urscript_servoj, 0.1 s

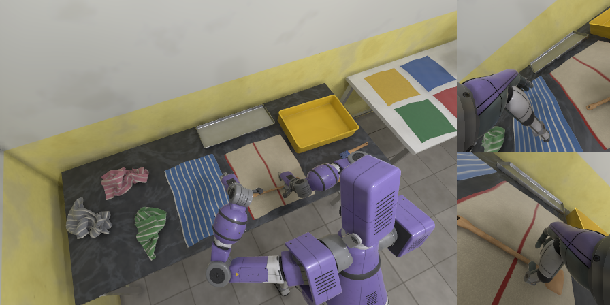R joints 96 23 -97 115 -150 91 -79, 455 2 31, 1 0 -100, 100 -10 0, 21, tips 17 22 107, 17 72 108, 6 43 74, -10 40 66. L joints 68 66 -15 126 65 -97 38, 461 301 258, 0 0 -100, -100 0 0, 96, tips 15 12 123, 21 -106 124, 4 -106 125, -12 -107 122. Torso joints 429. Base. Camera 99 473 1308, 45 -19 -87, -39 -92 0
servoj([1.6701, 0.4098, -1.6986, 2.0113, -2.6247, 1.5935, -1.3785]) # right
rq_move(199) # right
set_thumb([0.017, 0.022, 0.107]) # right
set_index([0.017, 0.072, 0.108]) # right
set_middle([0.006, 0.043, 0.074]) # right
set_ring([-0.010, 0.040, 0.066]) # right
servoj([1.1880, 1.1472, -0.2563, 2.1923, 1.1373, -1.6893, 0.6691]) # left
rq_move(0) # left
set_thumb([0.015, 0.012, 0.123]) # left
set_index([0.021, -0.106, 0.124]) # left
set_middle([0.004, -0.106, 0.125]) # left
set_ring([-0.012, -0.107, 0.122]) # left
set_torso([0.429])
set_base([0.000, 0.000, 0.0000])

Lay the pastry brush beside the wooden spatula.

servoj([1.7258, 0.5167, -1.6604, 2.1027, -2.5534, 1.5897, -1.4296]) # right
rq_move(198) # right
set_thumb([0.016, 0.021, 0.107]) # right
set_index([0.016, 0.073, 0.108]) # right
set_ring([-0.010, 0.041, 0.066]) # right
servoj([1.1901, 1.1460, -0.2579, 2.1933, 1.1365, -1.6914, 0.6703]) # left
set_base([0.000, 0.000, -0.0001])
